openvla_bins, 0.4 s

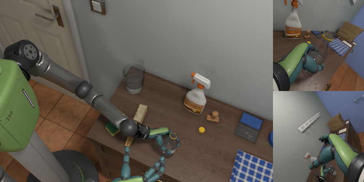R 24 202 823, 35 -70 62, 93 22 -28, 96, tips 15 -12 123, 21 106 124, 4 106 125, -13 107 122, -28 104 102. L 165 256 1185, 58 81 10, -74 58 -34, 38, tips 17 -20 124, 20 -71 124, 4 -75 125, -13 -80 122, -29 -78 109. Camera 2049, 1 -55 -84

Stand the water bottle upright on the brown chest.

128 128 128 128 128 128 249 128 128 128 126 128 128 128 103 122 128 110 127 129 120 131 128 128 128 128 128 128 62 128 128 128 128 128 128 128 128 128 128 128 128 128 128 128
